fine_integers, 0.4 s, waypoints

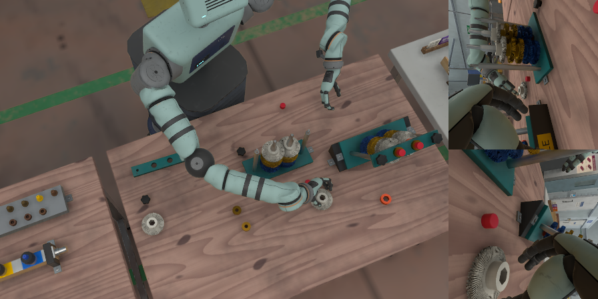R 713 -44 46, 55 21 -81, -28 96 6, 51, tips 13 8 105, 18 71 106, 3 71 105. L 517 214 113, 58 8 -81, -22 97 -6, 51, tips 13 -8 105, 18 -72 105, 3 -71 105. Base. Camera 832 -582 1525, -29 26 -92, 69 72 -1
71324,-4443,4581,-3361,25050,1936,5065,1295,791,10470,1816,7131,10565,340,7101,10536,51670,21413,11257,-3090,24950,102,5103,1270,-782,10456,1774,-7152,10515,300,-7137,10508,0,0,0

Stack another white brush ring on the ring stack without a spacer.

71336,-4422,2609,-3360,25042,1925,5075,1297,769,10468,1813,7154,10560,336,7167,10534,51690,21398,11246,-3092,24942,91,5142,1284,-840,10412,1769,-7157,10512,296,-7189,10503,-5,10,2
